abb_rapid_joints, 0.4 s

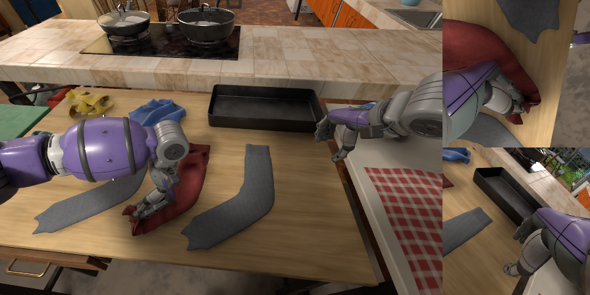R joints 120 76 -102 124 -121 55 -132, 479 -259 953, 0 0 -100, 98 19 0, 50, tips 15 15 124, 21 79 125, 4 80 125, -13 80 122. L joints 93 36 -93 101 72 -103 9, 365 203 826, -47 75 -47, -25 40 89, 0, tips 15 -37 126, 22 -51 126, 4 -49 125, -12 -47 121. Torso joints 426. Base. Head 0 49. Camera 166 0 1305, 66 0 -75, 0 -100 0
T_ROB_R: MoveAbsJ [119.7,75.9,-102.1,124.4,-121.4,54.6,-131.7], vmax, fine, tool0;
T_ROB_R: g_MoveTo 49.8;
T_ROB_R: Set_thumb [15.1,14.6,124.0];
T_ROB_R: Set_index [20.8,79.0,125.3];
T_ROB_R: Set_middle [3.9,79.7,125.0];
T_ROB_R: Set_ring [-12.6,80.3,121.8];
T_ROB_L: MoveAbsJ [93.1,36.3,-92.9,100.9,72.3,-102.6,9.5], vmax, fine, tool0;
T_ROB_L: g_MoveTo 0.0;
T_ROB_L: Set_thumb [14.9,-37.1,126.0];
T_ROB_L: Set_index [22.4,-50.9,125.9];
T_ROB_L: Set_middle [4.4,-49.0,125.2];
T_ROB_L: Set_ring [-12.5,-47.2,121.2];
Set_torso [426.0];
Set_base [0.0,0.0,0.0];
Set_head [0.1,48.7];

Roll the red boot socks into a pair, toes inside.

T_ROB_R: g_MoveTo 49.6;
T_ROB_R: Set_thumb [15.3,14.2,123.9];
T_ROB_R: Set_index [20.8,79.2,125.3];
T_ROB_R: Set_middle [3.8,79.6,124.9];
T_ROB_R: Set_ring [-12.7,80.8,121.7];
T_ROB_L: MoveAbsJ [93.2,36.8,-92.6,101.5,72.4,-102.2,9.4], vmax, fine, tool0;
T_ROB_L: Set_thumb [16.3,-58.2,119.0];
T_ROB_L: Set_index [20.1,-38.7,121.7];
T_ROB_L: Set_middle [4.3,-47.0,123.4];
T_ROB_L: Set_ring [-12.5,-47.1,121.2];
